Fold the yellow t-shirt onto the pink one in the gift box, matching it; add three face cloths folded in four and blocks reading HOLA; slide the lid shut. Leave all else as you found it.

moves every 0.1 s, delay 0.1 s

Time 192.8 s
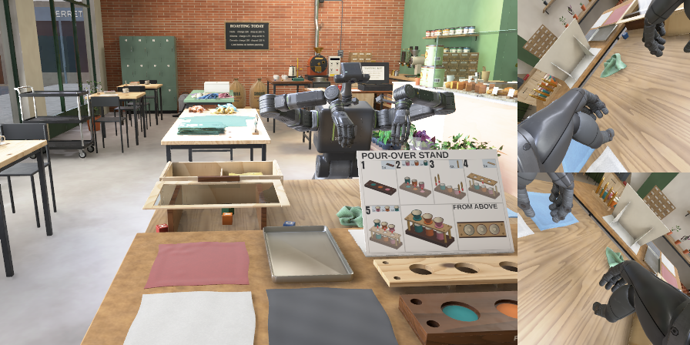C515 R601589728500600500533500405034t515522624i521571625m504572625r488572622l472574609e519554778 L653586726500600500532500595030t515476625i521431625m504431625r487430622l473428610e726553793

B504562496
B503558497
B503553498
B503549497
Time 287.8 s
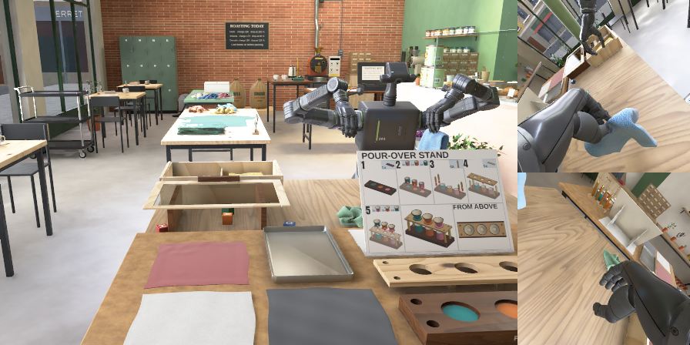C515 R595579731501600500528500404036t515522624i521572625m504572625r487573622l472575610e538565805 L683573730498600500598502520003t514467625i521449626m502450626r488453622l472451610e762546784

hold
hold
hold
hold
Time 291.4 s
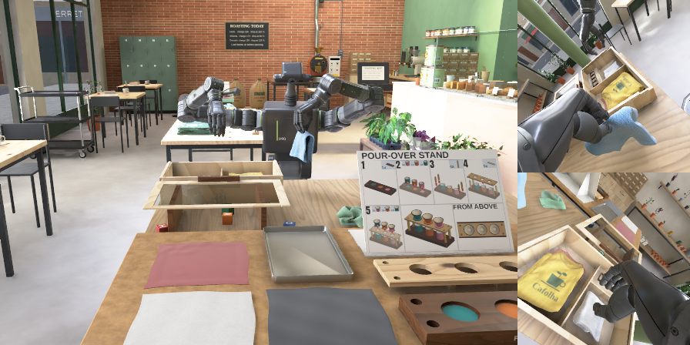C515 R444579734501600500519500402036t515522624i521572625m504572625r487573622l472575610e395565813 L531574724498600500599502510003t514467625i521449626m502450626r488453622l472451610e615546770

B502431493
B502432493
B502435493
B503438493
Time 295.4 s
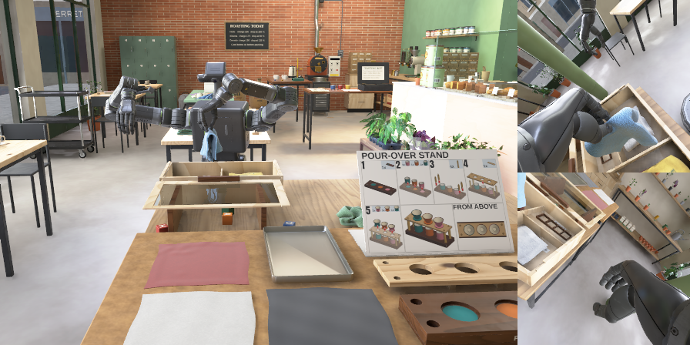C515 R356579743501600500513500401036t515522624i521572625m504572625r487573622l472575610e311565825 L442573728498600500600502504002t515467625i521449626m502450626r488453622l472451610e529546769

hold
hold
hold
hold
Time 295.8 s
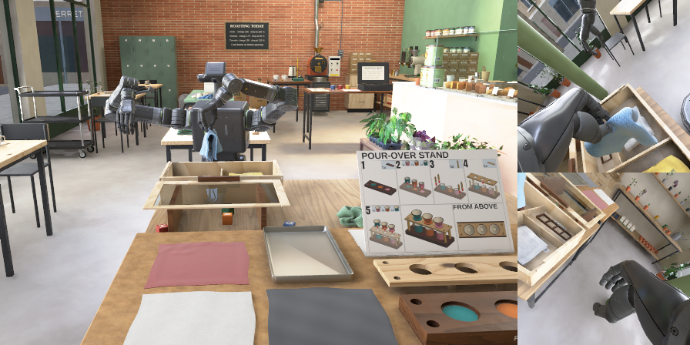C515 R356579743501600500513500401036t515522624i521572625m504572625r487573622l472575610e311565825 L442573728498600500600502504002t515467625i521449626m502450626r488453622l472451610e529546769

hold
hold
hold
hold
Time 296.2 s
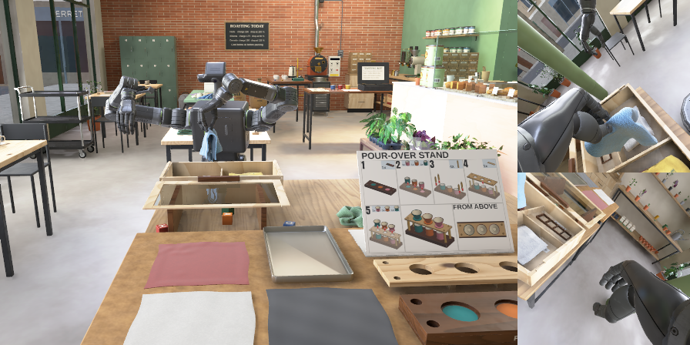C515 R356579743501600500513500401036t515522624i521572625m504572625r487573622l472575610e311565825 L442573728498600500600502504002t515467625i521449626m502450626r488453622l472451610e529546769

hold
hold
hold
R498499502 L496499500
R494499502 L490499500
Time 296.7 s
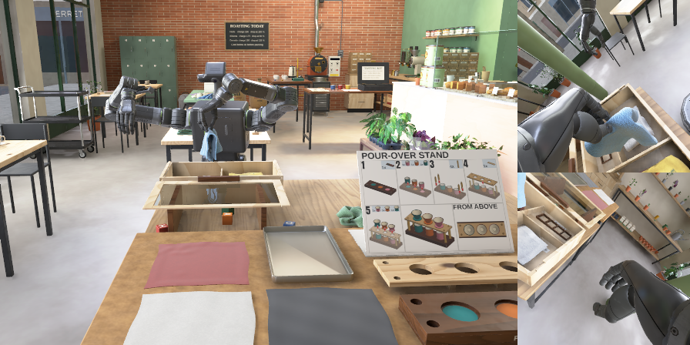C515 R355579743501600500513500401036t515522624i521572625m504572625r487573622l472575610e311565825 L442573728498600500600502504002t515467625i521449626m502450626r488453622l472451610e528546769

R490499503 L483499500
R487499504 L479499499
R485498504 L475499499500499500500
R485498504 L474499498
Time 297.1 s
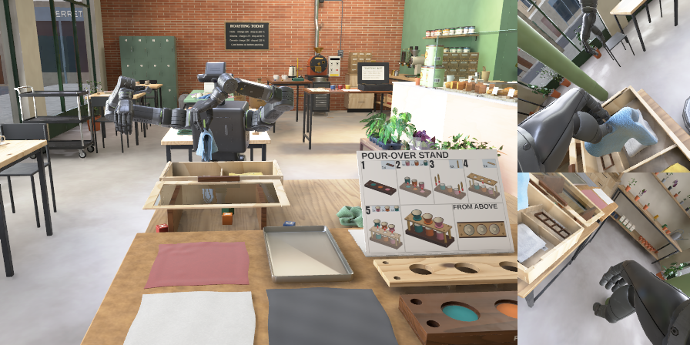C515 R350579744501600500513500401036t515522624i521572625m504572625r487573622l472575610e310566828 L434574727498600500600502505002t515467625i521449626m502450626r488453622l472451610e522545767

R486498504 L474499499e477495497
R486499505 L475499498499499501500
R486499504500501501500 L475499499
R487498504 L475499499
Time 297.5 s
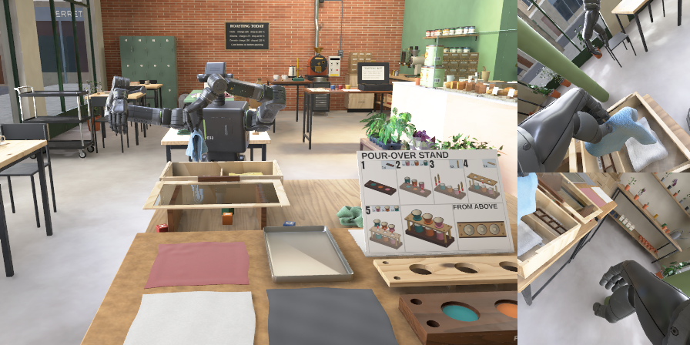C515 R344579746501600500513500401036t515522624i521572625m504572625r487573622l472575610e309568831 L423574726497600500600503506002t515467625i521449626m502450626r488453622l472451610e512544765

R489498503 L476499499
R490498503 L477499498
R491499503 L477499499
R492498503 L477499499500499500500e473499499
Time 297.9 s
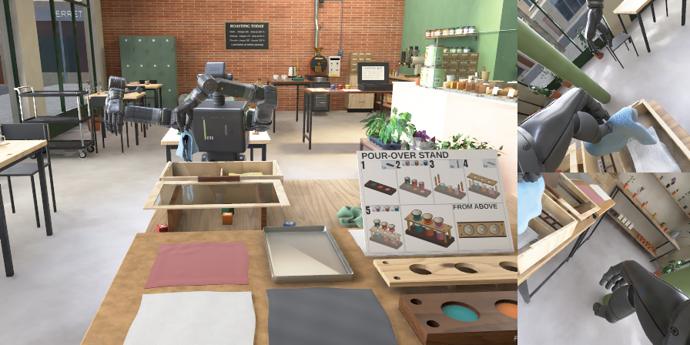C515 R339579746500600500512500401036t515522624i521572625m504572625r487573622l472575610e309569833 L413574725497600500600503506002t515467625i521449626m502450626r488453622l472451610e503544764

R493498503 L478499499e473498500
R493498503 L478499499e475499502
R495499502 L479499499
R496499502 L479500499
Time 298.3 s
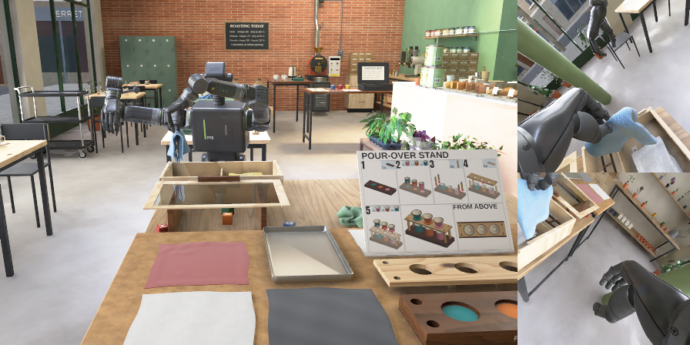C515 R336579747500600500512500401036t515522624i521572625m504572625r487573622l472575610e308569834 L405574725498600500600502507002t515467625i521449626m502450626r488453622l472451610e493544764

R498498501 L480499499
R499498502 L480500500
L480501500
L479504499
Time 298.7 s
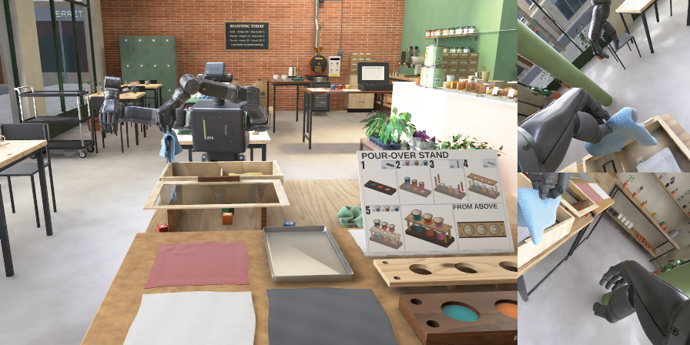C515 R335579747500600500512500401036t515522624i521572625m504572625r487573622l472575610e308569834 L395574724497600500600502507002t515467625i521449626m502450626r488453622l472451610e483545765

L478508499
L478513499500500499500
L480517499
L482520499499500499500
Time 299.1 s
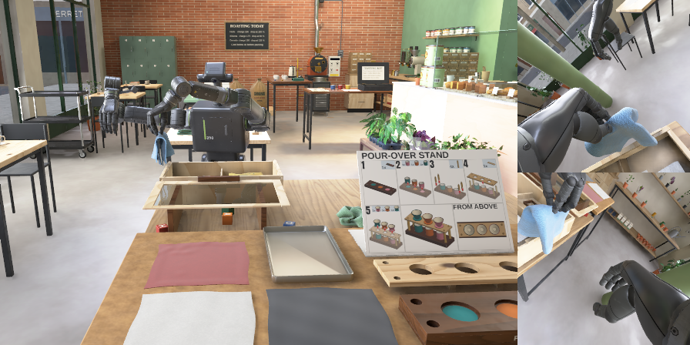C515 R335579747500600500512500401036t515522624i521572625m504572625r487573622l472575610e308569834 L386579723499600500600501507002t515467625i521449626m502450626r488453622l472451610e472550766

L488520500499500499500
L494521501
L500523501
L504525501
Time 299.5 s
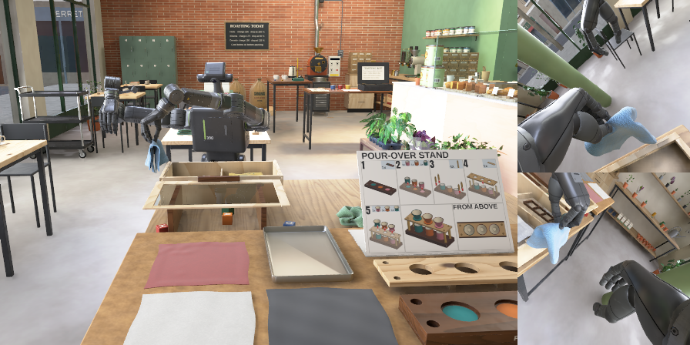C515 R335579747500600500512500401036t515522624i521572625m504572625r487573622l472575610e308569834 L383588722500600500600500506002t515467625i521449626m502450626r488453622l472451610e470554765

L508522501
L510517501
L515512502500500502500
L520509502500500503500
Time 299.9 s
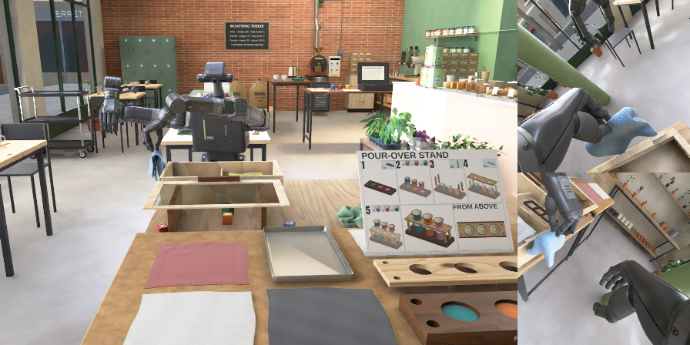C515 R335579747500600500512500401036t515522624i521572625m504572625r487573622l472575610e308569834 L385596722500600500600500506002t515467625i521449626m502450626r488453622l472451610e477557762

L525506502500499505500
L528505502500500506500
L530504502500500507500e540504493
L530505503500500507500
